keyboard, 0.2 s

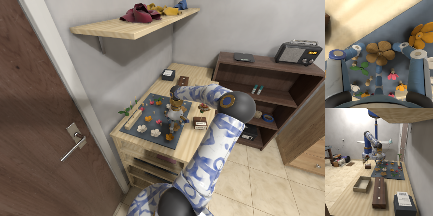R 76 620 558, 1 100 1, -99 1 -15, 72, tips 0 -44 147, 38 22 147, -38 22 147. Base. Camera 1504, 0 65 76, 100 0 0

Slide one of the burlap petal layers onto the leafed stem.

> x10 thumb 0 2 0 index -2 1 0
